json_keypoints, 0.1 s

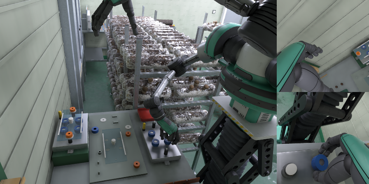R 259 -125 57, 1 2 -100, -78 62 1, 42, tips 15 18 125, 24 75 125, 6 75 126, -10 40 65, -21 39 59. L 533 -50 605, 0 0 -100, -100 0 0, 96, tips 15 12 123, 21 -106 124, 4 -106 125, -13 -107 122, -28 -104 102. Base. Camera 603 526 720, -22 -85 -48, -97 22 6
{"right": {"points": [257.9, -127.2, 177.1, 282.7, -144.3, 56.9, 234.6, -105.8, 57.3], "thumb": [14.9, 18.3, 124.8], "index": [24.1, 74.7, 125.3], "middle": [6.1, 75.2, 125.6], "ring": [-9.6, 40.2, 65.4], "little": [-21.5, 39.5, 59.2]}, "left": {"points": [533.6, -50.6, 724.6, 475.5, -50.3, 604.7, 591.5, -50.3, 604.6], "thumb": [15.0, 12.0, 123.1], "index": [21.1, -105.7, 124.2], "middle": [4.0, -106.2, 125.3], "ring": [-12.6, -106.9, 121.5], "little": [-28.1, -104.4, 102.2]}, "base": [0.0, 0.0, 0.000]}

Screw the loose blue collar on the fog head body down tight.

{"right": {"points": [258.3, -126.0, 177.8, 288.1, -132.7, 57.6, 227.9, -117.2, 58.0], "thumb": [15.5, 18.5, 124.8], "index": [24.1, 74.0, 125.3], "middle": [6.0, 74.3, 125.7], "ring": [-9.7, 40.3, 65.9], "little": [-21.3, 39.4, 59.0]}, "left": {"points": [533.2, -50.4, 724.7, 475.1, -50.2, 604.8, 591.1, -50.2, 604.7]}, "base": [-0.1, 0.0, 0.000]}
